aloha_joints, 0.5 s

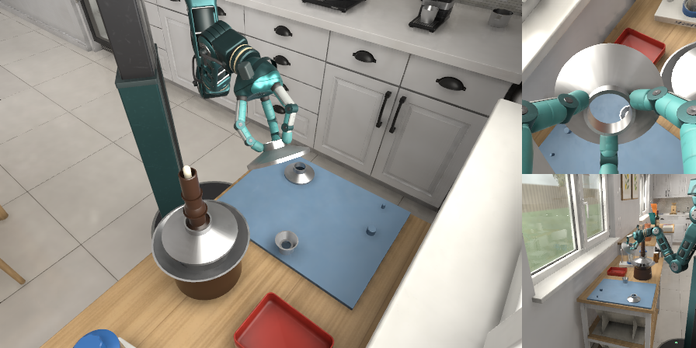R joints 87 14 130 30 -66 140, 164 -495 338, 12 -71 -70, -62 49 -61, 42, tips 0 -30 151, 27 15 152, -24 14 151. Torso joints 716. Base. Camera 29 -981 750, 16 69 -71, 98 -22 0
[1.526, 0.236, 2.270, 0.517, -1.152, 2.441, 0.29, 0.000, -0.030, 0.151, 0.027, 0.015, 0.152, -0.024, 0.014, 0.151, 0.716, 0.000, 0.000, 0.000]

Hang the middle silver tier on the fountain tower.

[1.655, 0.641, 2.193, 0.352, -1.625, 2.709, 0.19, 0.001, -0.009, 0.142, 0.001, -0.006, 0.136, -0.004, 0.004, 0.142, 0.716, 0.000, 0.000, 0.000]
